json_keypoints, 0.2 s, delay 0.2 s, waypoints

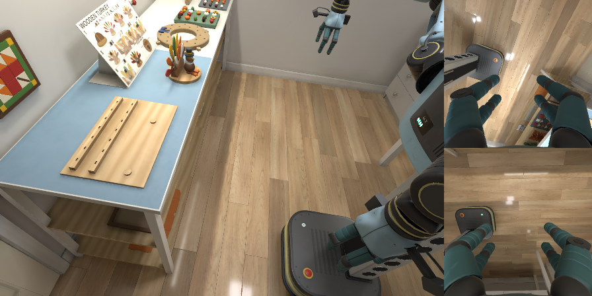R 283 -561 1028, 2 -1 -100, -2 -100 1, 82, tips 18 -49 131, 19 49 131, -19 48 131, -19 -48 131. L 350 306 1040, 0 0 -100, 94 35 0, 58, tips 19 37 131, 19 -37 131, -19 -37 131, -19 36 131. Base. Camera 607 484 1468, 3 -66 -75, -99 -14 8
{"right": {"points": [281.2, -560.0, 1147.7, 284.2, -510.0, 1027.4, 282.3, -611.5, 1028.0], "thumb": [18.3, -48.8, 130.6], "index": [18.6, 49.0, 131.3], "middle": [-18.6, 48.4, 131.2], "ring": [-18.6, -48.4, 131.1]}, "left": {"points": [349.2, 305.9, 1159.7, 386.0, 319.5, 1039.8, 313.3, 292.6, 1039.5], "thumb": [18.5, 37.1, 131.0], "index": [18.6, -36.6, 131.1], "middle": [-18.6, -36.7, 130.8], "ring": [-18.6, 36.5, 131.1]}, "base": [0.0, 0.0, 0.000]}

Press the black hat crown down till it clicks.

{"right": {"points": [281.1, -560.0, 1147.8, 283.6, -509.8, 1027.5, 281.7, -611.7, 1028.1], "thumb": [18.4, -49.1, 130.5], "index": [18.6, 49.4, 130.8], "middle": [-18.6, 48.6, 131.0], "ring": [-18.6, -48.6, 130.8]}, "left": {"points": [349.0, 306.0, 1159.6, 385.8, 319.5, 1039.7, 312.5, 292.5, 1039.6], "thumb": [18.5, 37.3, 131.0], "index": [18.6, -37.0, 131.1], "middle": [-18.6, -36.8, 130.7], "ring": [-18.6, 36.8, 131.2]}}
